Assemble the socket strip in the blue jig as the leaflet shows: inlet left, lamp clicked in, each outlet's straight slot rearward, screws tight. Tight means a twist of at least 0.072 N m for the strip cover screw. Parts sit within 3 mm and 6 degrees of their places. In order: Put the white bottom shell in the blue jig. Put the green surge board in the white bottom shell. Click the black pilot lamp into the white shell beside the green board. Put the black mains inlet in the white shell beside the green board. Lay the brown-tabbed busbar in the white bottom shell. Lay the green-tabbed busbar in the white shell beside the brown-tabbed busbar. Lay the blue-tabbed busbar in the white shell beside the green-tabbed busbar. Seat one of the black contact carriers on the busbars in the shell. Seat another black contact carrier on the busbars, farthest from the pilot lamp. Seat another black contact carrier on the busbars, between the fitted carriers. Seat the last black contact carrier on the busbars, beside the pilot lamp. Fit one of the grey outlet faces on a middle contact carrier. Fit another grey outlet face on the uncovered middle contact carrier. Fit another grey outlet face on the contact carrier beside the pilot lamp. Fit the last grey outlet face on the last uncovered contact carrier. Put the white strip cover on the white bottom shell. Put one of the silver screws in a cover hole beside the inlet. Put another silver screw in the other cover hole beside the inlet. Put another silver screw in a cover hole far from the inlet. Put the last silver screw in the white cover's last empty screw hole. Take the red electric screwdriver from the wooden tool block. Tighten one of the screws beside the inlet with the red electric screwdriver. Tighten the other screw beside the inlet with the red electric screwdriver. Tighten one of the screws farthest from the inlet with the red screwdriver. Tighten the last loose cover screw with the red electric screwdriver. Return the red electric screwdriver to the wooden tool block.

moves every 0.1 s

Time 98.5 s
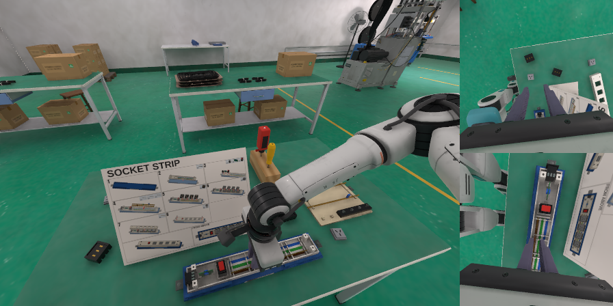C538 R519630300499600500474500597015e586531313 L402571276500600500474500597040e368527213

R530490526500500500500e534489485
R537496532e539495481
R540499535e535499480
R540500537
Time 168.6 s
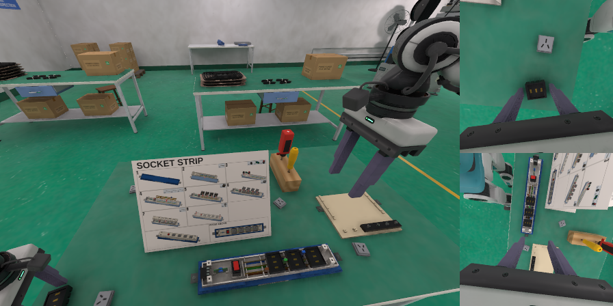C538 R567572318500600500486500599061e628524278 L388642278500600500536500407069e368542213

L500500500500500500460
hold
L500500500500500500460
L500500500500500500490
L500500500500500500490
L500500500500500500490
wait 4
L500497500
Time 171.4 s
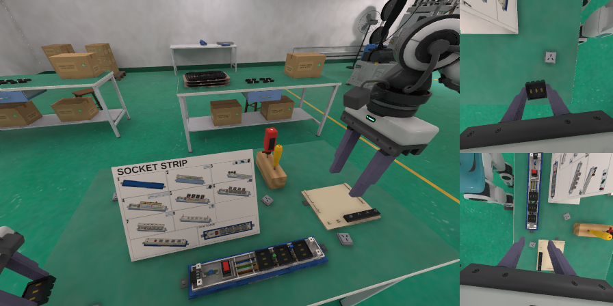C538 R567571318499600500486500599061e627524278 L388623278500600500536500407050e367538208

hold
R499502500 L499503499
L499503499
hold
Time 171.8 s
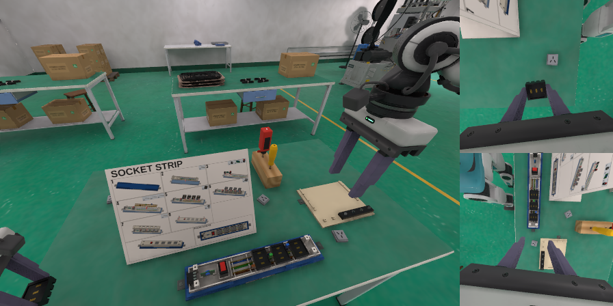C538 R567572318500600500486500599061e628524278 L388624278500600500536500407050e367538208

hold
L506498501500505500500
L513498502500510500500
L523499504500517500500
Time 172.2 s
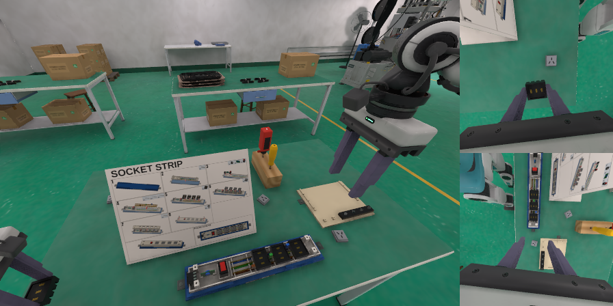C538 R567572318500600500486500599061e628524278 L391623278500600500530500404050e367538209

L532500505500524500500
L537500506500528500500
L539500506500530499500
L539500507500530499500
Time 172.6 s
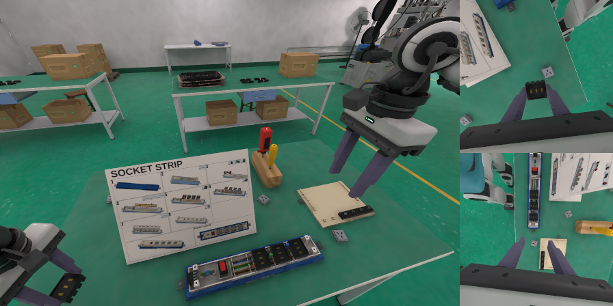C538 R567572318500600500486500599061e628524278 L406623281500600500489500401050e368538219

L539500507500530500500e506497531
L539500506500530500500e508496533
L539500506500530499500
L539500506500530499500
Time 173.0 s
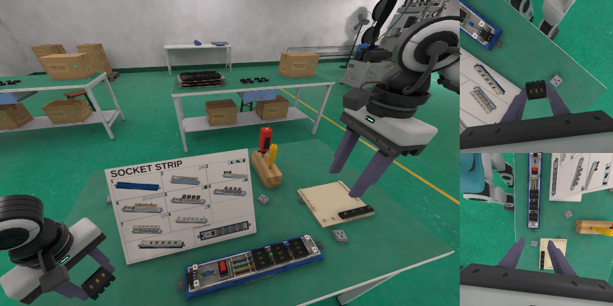C538 R567571318500600500486500599061e628524278 L423623284500600500446500416050e371537233

L539500507500530499500
L539500506500530500500
L539500506500530500500e520498536
L539500507500530499500e522498535
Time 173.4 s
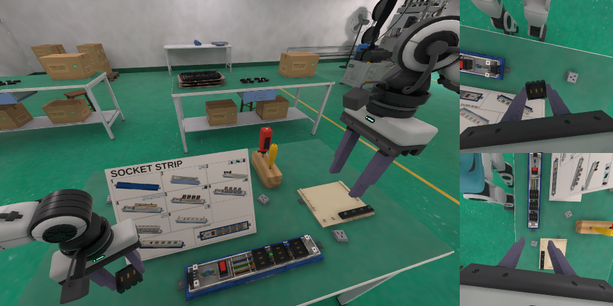C538 R567571318500600500486500599061e628524278 L441623287499600500414499449050e379537250

L539500507500530499500e524500533
L539500506501530499500e526500532
L539500506501530499500
L539500507500530500500
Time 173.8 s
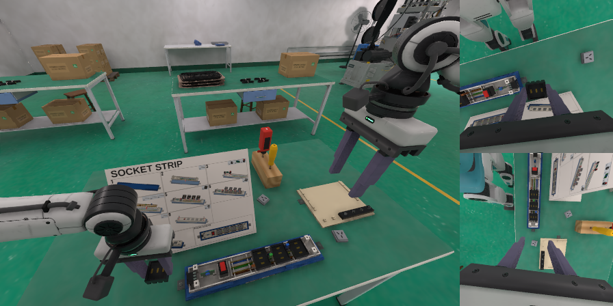C538 R567572318500600500486500599061e628524278 L458624290500600500400500493050e390537264

L539500507500530500500
L539500507500529499500
L539500506500529499500
L539500506501530500500
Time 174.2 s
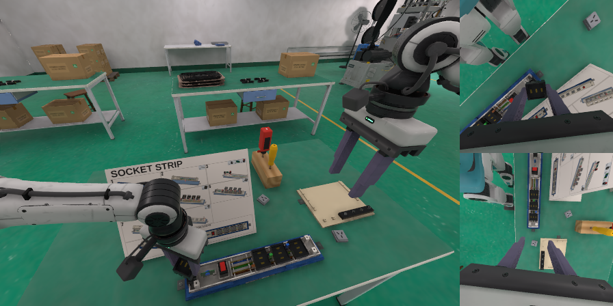C538 R567572318500600500486500599061e628524278 L475624293500600499407500538050e404539275

L539500506501530500500e536499518
L539500507500530499500e536498516
L539500507500530499500
L539500506501530499500
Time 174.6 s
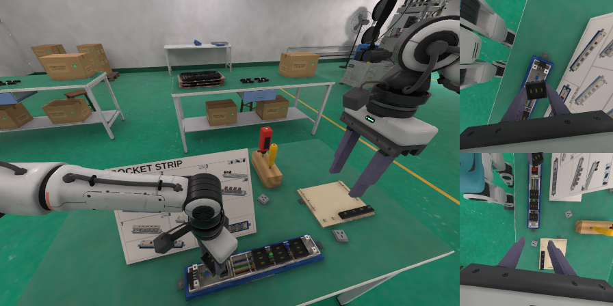C538 R567571318500600500486500599061e628524278 L492624296500600499434500575050e421538283

L538501506501530500500
L534504506500527500500
L528508505500522499500
L518515503501514499500
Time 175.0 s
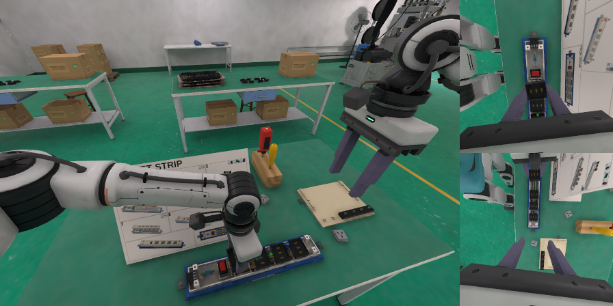C538 R567571318500600500486500599061e627524278 L507625298500600499469501595050e435541286

L508519502501507499500
L503517501
L501512500
L500506500
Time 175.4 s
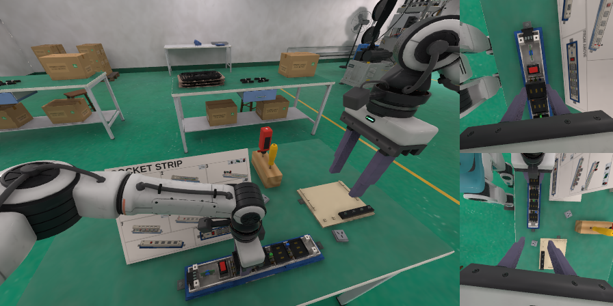C538 R567571318500600500486500599061e628524278 L509633299500600500475500597050e438545286

hold
hold
hold
L500502500500500501500
L500504500
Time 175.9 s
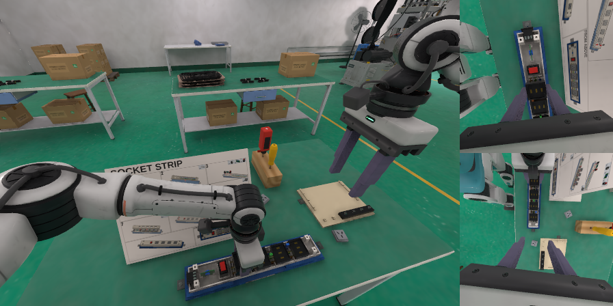C538 R567571318500600500486500599061e628524278 L509633299500600500475500597050e438546286

L500505500
L499505500
L499505500
L500505500e502499500
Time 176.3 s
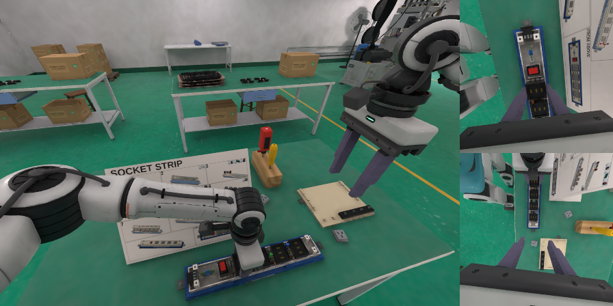C538 R567571318500600500486500599061e628524278 L509636299500600500475500597050e439547286

hold
hold
hold
hold
L500502500
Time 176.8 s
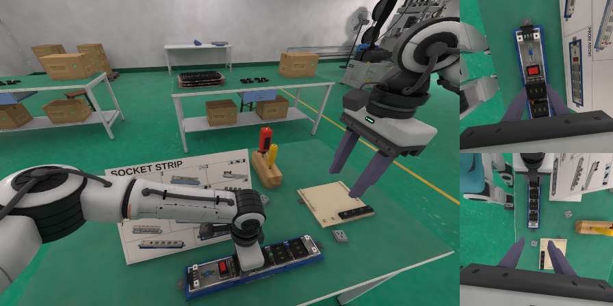C538 R567572318500600500486500599061e628524278 L509637299500600500475500597050e439547286

L500504500
L500505500
L500504500
hold
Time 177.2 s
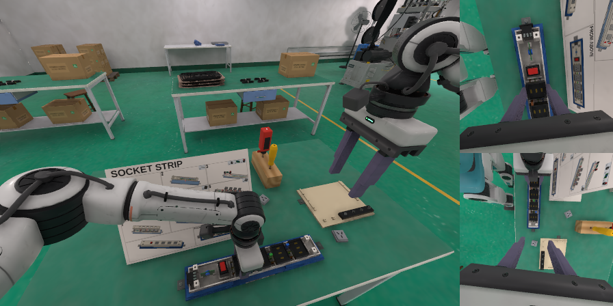C538 R567572318500600500486500599061e628524278 L509638299500600500475500597050e439548286

L500501500
hold
hold
L499501500500500500511
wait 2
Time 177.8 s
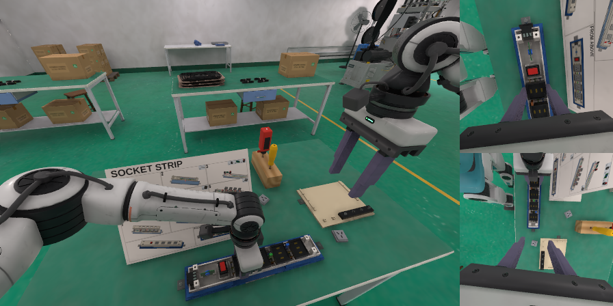C538 R567572318500600500486500599061e628524278 L509638299500600500475500597050e439548286

hold
L500501500
hold
hold
hold
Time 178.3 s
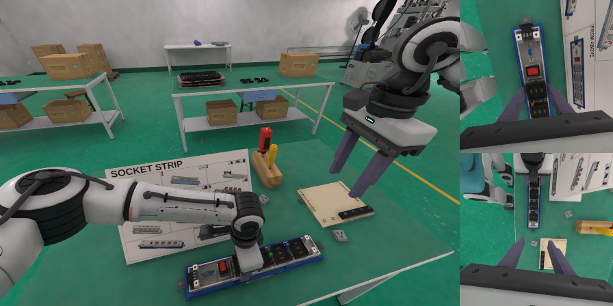C538 R567572318500600500486500599061e628524278 L509639299500600500475500597061e439548286

R497504504500498500495 L500496500
R493510509500496500500 L500490500
R488521517500493500500 L497482499
R484530523500491500500 L492475498
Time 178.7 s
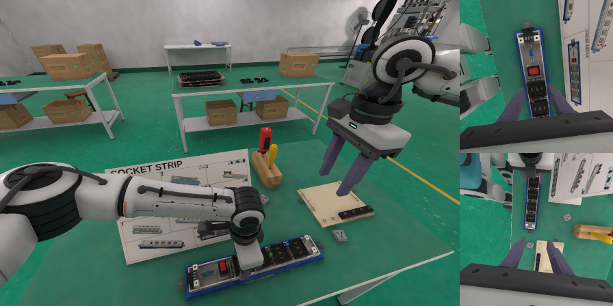C538 R563578324500600500478500598056e625523282 L508633299500600500475500597061e438546286

R481535526500489500500 L481472497
R480537527501488500500 L471473494
R479537528501488500500 L463475492e463480493
R479537529501488501500 L458476491
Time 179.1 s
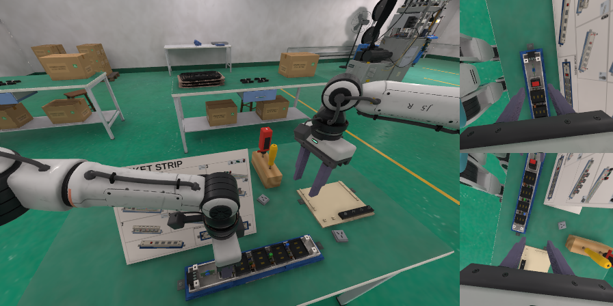C538 R554594335500600499461501592056e617524292 L495621296500600501475499597061e425538284

R479537529501488501500e477504524 L456477491
R479537528501489500500 L456477491
R480537528501489500500 L456477491
R480538528501488501500 L456477491
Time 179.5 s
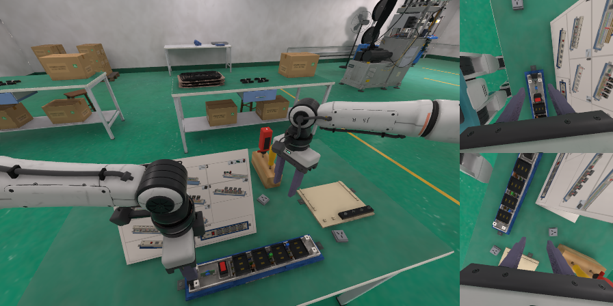C538 R545611347500600499446501584056e605528303 L476611292500600501475499597061e406531276

R480538529501488501500 L457477491
R480537528501488500500 L457477491e464485469
R482536524501490500500 L456478491
R486536519502492500500 L456478491
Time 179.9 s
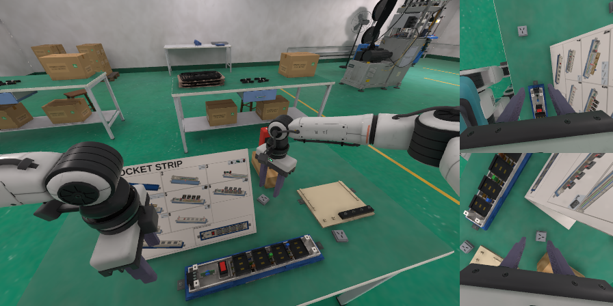C538 R537627358501600499433501574056e592536311 L457601287500600501475499597061e389525262

R492534513502495501500 L456477491
R496530506501498501500 L456476491
R498522502 L457477491
R500515501 L457477491
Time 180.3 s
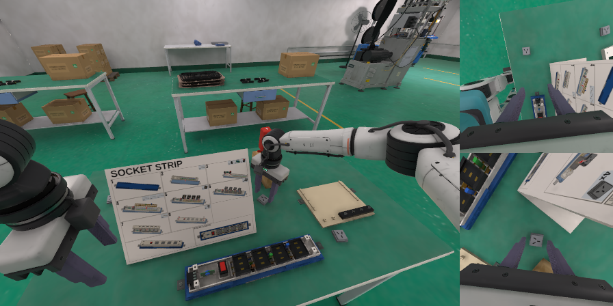C538 R535639361500600499431500572056e586543313 L438590283500600501475500597061e376524243

R501507501 L456477491e483498459
R500502500 L456477491e487500461
L456477492e489502463
L456477492
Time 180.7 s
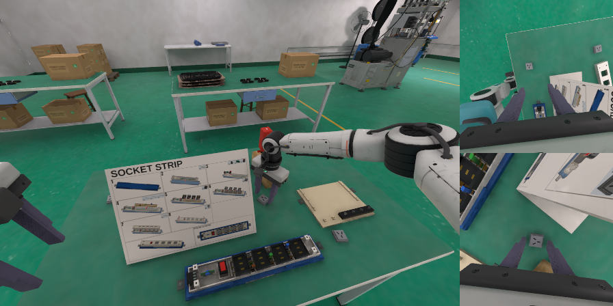C538 R535640361500600500431500572056e586544313 L418580279501600501475500597061e370525225

L458478492
L462480492
L471485495
L481491497
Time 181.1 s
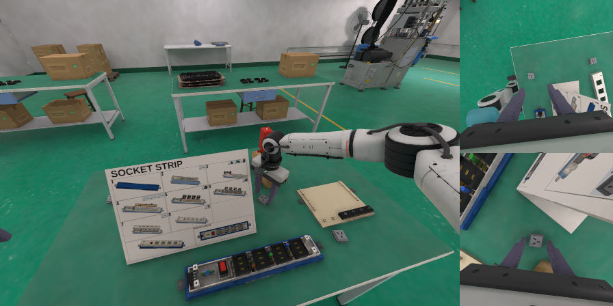C538 R535640361500600500431500572056e586544313 L404572276501600500475500597061e368527214

L491495499
L497498500
hold
hold
R500502500
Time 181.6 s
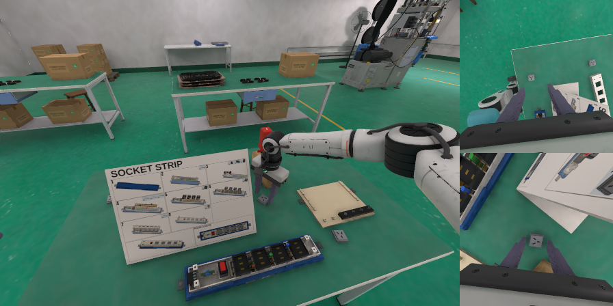C538 R535640361500600500431500572056e586544313 L402572276500600500475500597061e368527213

R500505499
R500508499500499500500
R500509500
R500508500
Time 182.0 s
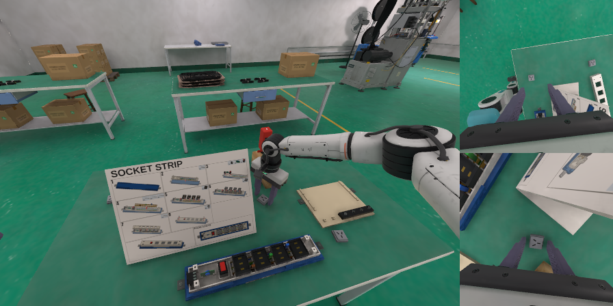C538 R535643361500600500430500572056e585545313 L402572276500600500475500597061e368527213

R500506500
R500503500
hold
R500500500500500500460
R500500500500500500460
R500500500500500500460
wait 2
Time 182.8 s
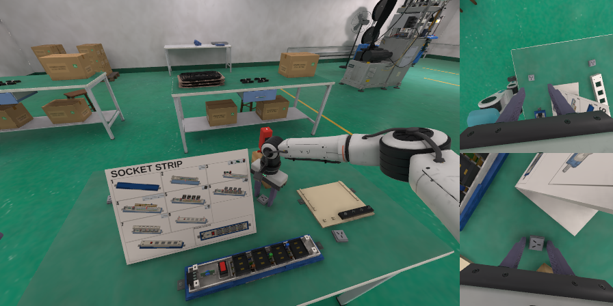C538 R535645361500600500430500572056e585546313 L402572276500600500475500597061e368527213

hold
hold
R500500500500500500462
hold
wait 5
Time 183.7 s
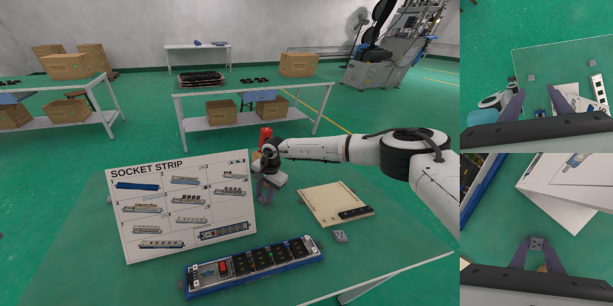C538 R535645361500600500430500571036e585546313 L402572276500600500475500597061e368527213

R500496500
R500491500e500492501
R500480500
R500470499
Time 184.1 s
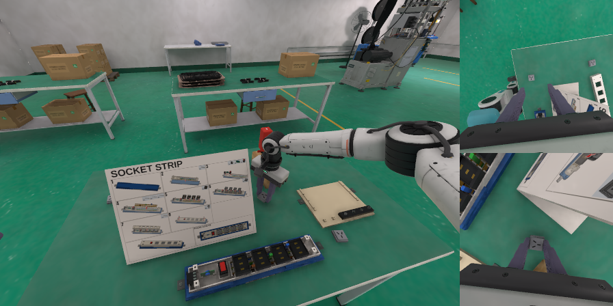C538 R535638361500600500430500571036e586543313 L402572276500600500475500597061e368527213

R500461496500501499500
R501456490499503499500
R501461480499506500500
R502471470499508500500
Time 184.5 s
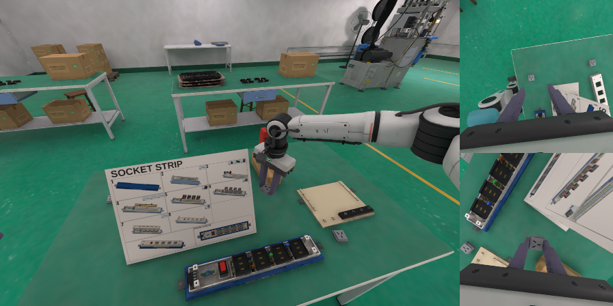C538 R536621354500600500435500576036e592534311 L402572276500600500475500597061e368527213

R503485461499511500500
R503497455499513500500
R504506451499513500500e520496488
R504509450499513500500
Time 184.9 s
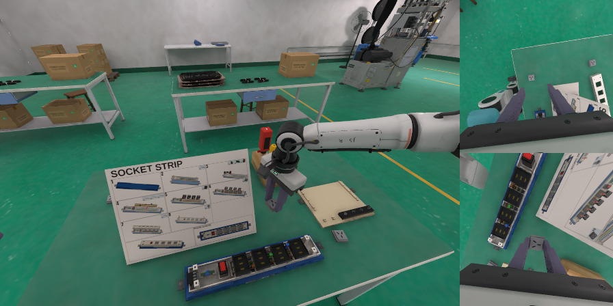C538 R537620334500600500450500587036e602531306 L402572276500600500475500597061e368527213

R503510449499514500500
R503511450499514500500
R503513453499513500500
R503514459499512500500
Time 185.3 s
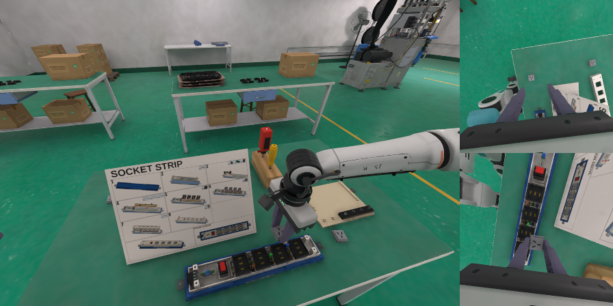C538 R539625313500600500469500595036e608533301 L402572276500600500475500597061e368527213

R502517471500508500500
R501520482500505500500e498507502
R500517492
R500512498
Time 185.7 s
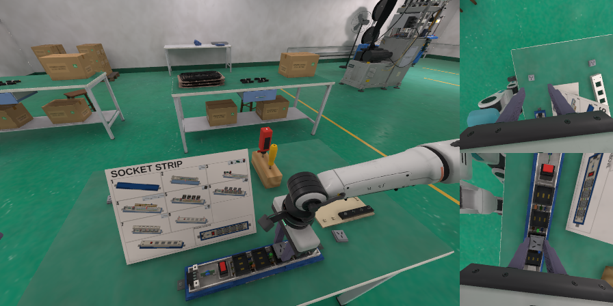C538 R539633307500600500475500597036e609536301 L402572276500600500475500597061e368527213

R500506500
hold
hold
R500501500
R501503500
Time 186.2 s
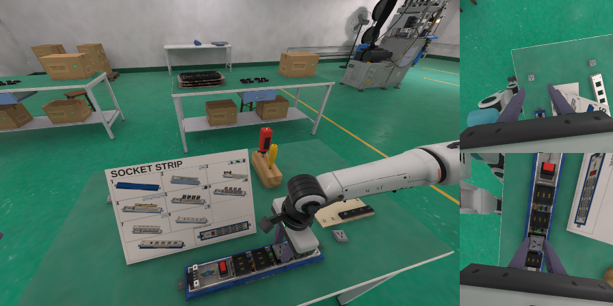C538 R539634306500600500475500597036e608537302 L402572276500600500475500597061e368527213

R501505500
R500505501
R500504501
R500503500
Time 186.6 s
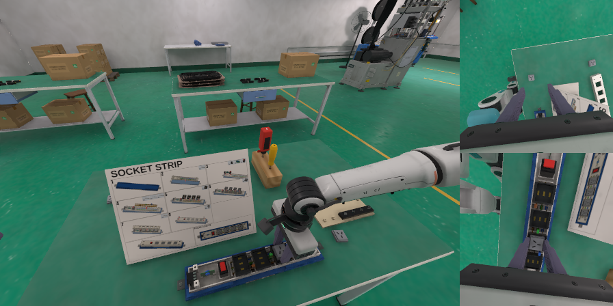C538 R540636307500600500475500597036e608538302 L402572276500600500475500597061e368527213

hold
hold
R500501500499500500511
hold
hold
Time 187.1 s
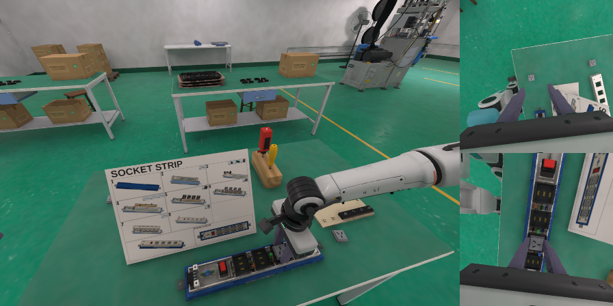C538 R540636307500600499475501597036e608538302 L402572276500600500475500597061e368527213

hold
hold
hold
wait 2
R500496500 L501506499500504500495
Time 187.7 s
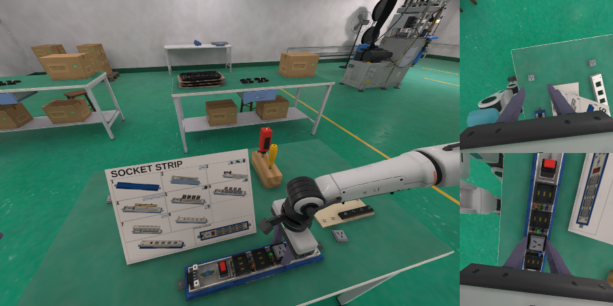C538 R540636307500600499475501597047e608538302 L402572276500600500475500597061e368527213

R500489501 L502513498500510500500
R502478502 L503522497500518500500
R506468503 L504529497500524500500
R511461504 L505534496500528500500
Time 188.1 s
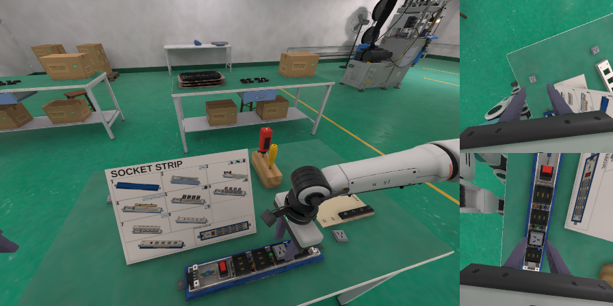C538 R541627307500600500475500597047e611534299 L404581275500600500500500600056e368530211

R517456507500500500500 L506537495500530500500
R521454508e522484476 L506537495500530500500
R523454509e520486476 L505536496501530500500
R523454510e517490478 L505537496501530500500
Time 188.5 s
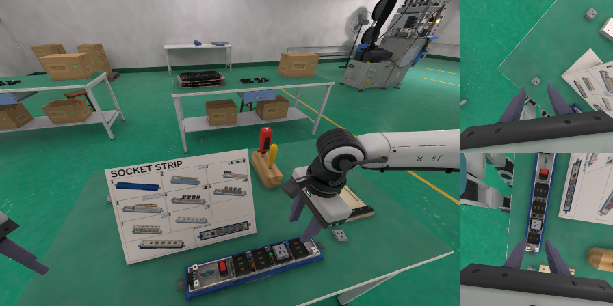C538 R549607311499600500475500597047e621528289 L406597273499600500545500590056e367534209

R523453510 L506537496500530500500
R524453510500500499500 L506537496500530500500
R524454510 L505537495500530499500
R523456510 L505536495500530499500e500503502
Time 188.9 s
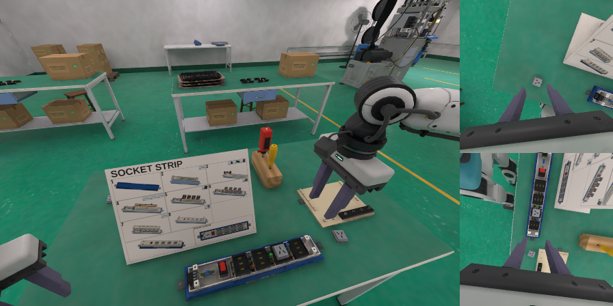C538 R559586315499600500475499597047e626526281 L408614271500600499580500560056e367537209

R521459509 L505536496501529500500
R516469507 L505536497501526500500
R510480504 L504536496500520500500
R505490502 L502533498500512500500
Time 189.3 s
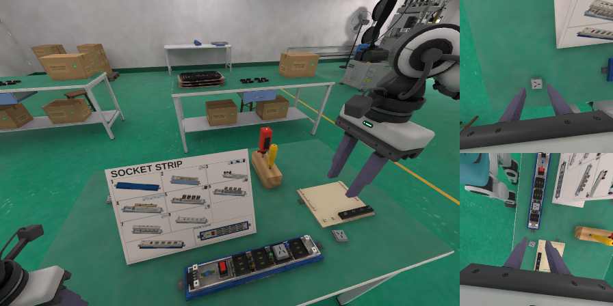C538 R566573318500600500475500597047e628525279 L410630269500600500597500526056e367540212

R501497501500500500500 L501530499501506500500
L500523500
L500514500
L500506500500500500500
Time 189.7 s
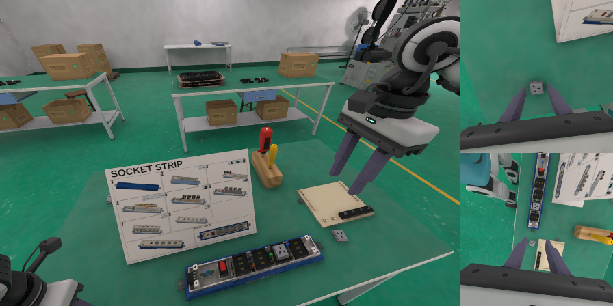C538 R567572318499600500475500597047e628524279 L411640269500600500598500520056e368543215

L500502500
hold
hold
L500501500
L500503500
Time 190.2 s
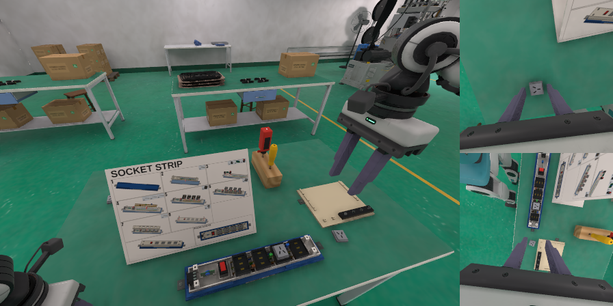C538 R567572318500600500475500597047e627524279 L411641269500600500598500520056e368543215

L500506500
L501508500
L501508500
L500506500
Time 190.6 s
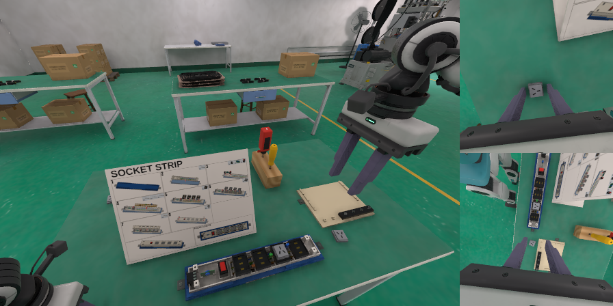C538 R567572318500600500475500597047e628524279 L411644269500600500598500520056e368544217

hold
hold
L500500500500500499460
L500500500500500499460
